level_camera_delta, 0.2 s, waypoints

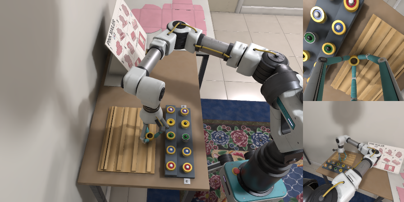R 12 883 508, 0 100 0, -100 0 4, 31, tips 0 -20 198, 19 11 199, -19 13 199. Camera 907, 1 79 62, 100 -2 0

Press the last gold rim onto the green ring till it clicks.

R502490499500500500485t500527490i464479483m536476482
